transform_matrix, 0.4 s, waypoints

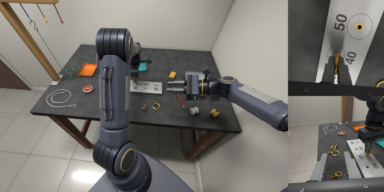R 413 217 215, -43 87 -25, 89 45 4, 30. L 457 482 57, 0 1 -100, -74 -67 0, 6. Camera 31 51 650, 48 40 -78, 64 -77 0
right matrix: -0.148 0.892 -0.426 0.413 0.205 0.449 0.869 0.217 0.967 0.041 -0.250 0.215; gripper: 0.030
left matrix: 0.672 -0.740 -0.004 0.457 -0.740 -0.672 0.007 0.482 -0.008 -0.002 -1.000 0.057; gripper: 0.006

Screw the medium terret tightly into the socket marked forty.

right matrix: -0.148 0.892 -0.426 0.412 0.205 0.449 0.869 0.216 0.967 0.041 -0.250 0.215
left matrix: -0.241 -0.971 -0.005 0.457 -0.971 0.241 0.003 0.481 -0.001 0.005 -1.000 0.055; gripper: 0.000
